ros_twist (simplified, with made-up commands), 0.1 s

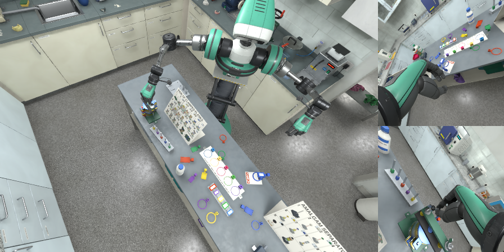R 496 -501 227, 10 -8 -99, 98 -17 11, 0, tips 16 37 124, 17 51 125, 6 45 65, -10 42 57, -22 41 52. L 467 401 321, 0 0 -100, -92 39 0, 18, tips 15 -31 124, 23 -64 125, 6 -63 125, -10 -40 66, -22 -39 59. Base. Camera 1100 -163 1214, -46 -3 -88, -27 96 10

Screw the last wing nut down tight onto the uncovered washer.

right_twist: {linear: {x: 0.000, y: 0.000, z: 0.000}, angular: {x: 0.00, y: 0.00, z: 0.00}}
right_gripper: {position: 0.000}
right_thumb: {thumb_x: 0.000, thumb_y: 0.000, thumb_z: 0.000}
right_index: {index_x: 0.000, index_y: 0.000, index_z: 0.000}
right_middle: {middle_x: 0.000, middle_y: 0.000, middle_z: 0.000}
right_ring: {ring_x: 0.000, ring_y: 0.000, ring_z: 0.000}
right_little: {little_x: 0.000, little_y: 0.000, little_z: 0.000}
left_twist: {linear: {x: 0.000, y: 0.000, z: 0.000}, angular: {x: 0.00, y: 0.00, z: 0.00}}
left_gripper: {position: 0.018}
left_thumb: {thumb_x: 0.000, thumb_y: 0.000, thumb_z: 0.000}
left_index: {index_x: 0.000, index_y: 0.000, index_z: 0.000}
left_middle: {middle_x: 0.000, middle_y: 0.000, middle_z: 0.000}
left_ring: {ring_x: 0.000, ring_y: 0.000, ring_z: 0.000}
left_little: {little_x: 0.000, little_y: 0.000, little_z: 0.000}
cmd_vel: {linear: {x: 0.000, y: 0.000}, angular: {z: 0.00}}
